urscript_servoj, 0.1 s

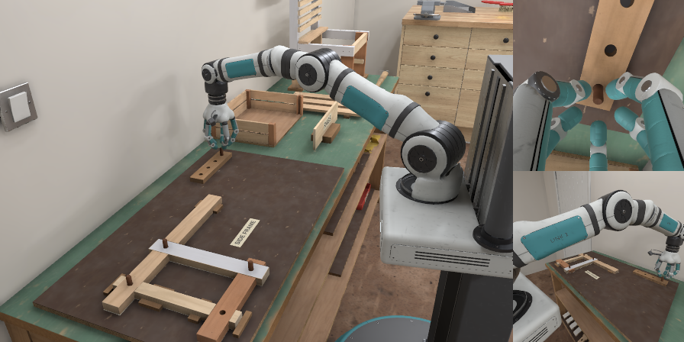R joints 28 61 45 0 75 20, 702 -345 78, 0 0 -100, 67 -75 0, 35, tips 0 -25 146, 24 -8 146, 15 21 147, -15 21 146, -24 -8 146. Torso joints 577. Base. Camera 227 1034 743, 22 -85 -47, -97 -23 -3
servoj([0.4939, 1.0642, 0.7770, 0.0013, 1.3006, 0.3474])
rq_move(199)
set_thumb([0.000, -0.025, 0.146])
set_index([0.024, -0.008, 0.146])
set_middle([0.015, 0.021, 0.147])
set_ring([-0.015, 0.021, 0.146])
set_little([-0.024, -0.008, 0.146])
set_torso([0.577])
set_base([0.000, 0.000, 0.0000])

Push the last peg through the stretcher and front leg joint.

servoj([0.4918, 1.0683, 0.7995, -0.0031, 1.2672, 0.3507])
rq_move(222)
set_thumb([0.000, -0.017, 0.146])
set_index([0.016, -0.006, 0.146])
set_middle([0.010, 0.014, 0.147])
set_ring([-0.010, 0.014, 0.146])
set_little([-0.016, -0.005, 0.146])
